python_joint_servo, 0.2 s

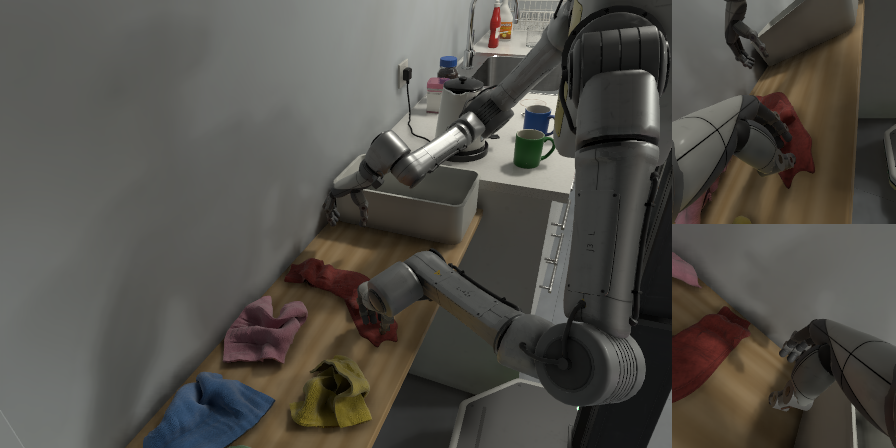R joints 32 24 -64 97 4 -74 71, 589 -40 91, -1 0 -100, 100 7 -1, 59, tips 12 13 134, 25 88 136, 6 89 135, -11 89 132. L joints -8 40 -33 116 41 -45 -20, 413 225 24, 5 -6 -100, -61 79 -8, 18, tips 16 -34 134, 24 -69 135, 6 -67 135, -11 -67 132. Torso joints 926. Camera 139 1014 818, 35 -77 -54, -92 -38 -6
right.servo_j([0.555, 0.413, -1.124, 1.691, 0.070, -1.286, 1.237])
right.gripper.move(0.059)
right.move_thumb(0.012, 0.013, 0.134)
right.move_index(0.025, 0.088, 0.136)
right.move_middle(0.006, 0.089, 0.135)
right.move_ring(-0.011, 0.089, 0.132)
left.servo_j([-0.140, 0.700, -0.568, 2.019, 0.716, -0.786, -0.349])
left.gripper.move(0.018)
left.move_thumb(0.016, -0.034, 0.134)
left.move_index(0.024, -0.069, 0.135)
left.move_middle(0.006, -0.067, 0.135)
left.move_ring(-0.011, -0.067, 0.132)
torso.move(0.926)

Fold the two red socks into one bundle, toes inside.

right.gripper.move(0.060)
right.move_thumb(0.013, 0.013, 0.134)
left.servo_j([-0.142, 0.699, -0.568, 2.016, 0.721, -0.771, -0.357])
left.gripper.move(0.012)
left.move_thumb(0.016, -0.037, 0.134)
left.move_index(0.024, -0.066, 0.135)
left.move_middle(0.006, -0.062, 0.135)
left.move_ring(-0.011, -0.063, 0.132)
